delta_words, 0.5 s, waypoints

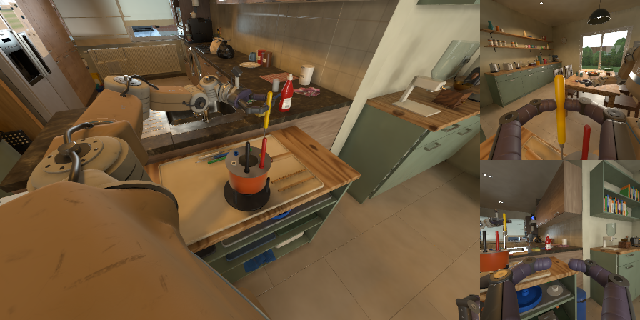R 419 365 56, 5 -25 97, 100 6 -4, 23, tips 0 -20 130, 0 19 130. L 91 215 463, 82 2 -58, -58 -1 -82, 7, tips 0 13 129, 0 -11 129. Base. Head 50 42. Camera 590, 0 67 74, 100 0 0

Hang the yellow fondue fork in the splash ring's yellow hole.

R right 1 tipaway 0t500500500i500500500 L down 12 near 4 tipaway 0 close 7t500487492i500521487 B500500500 E499500
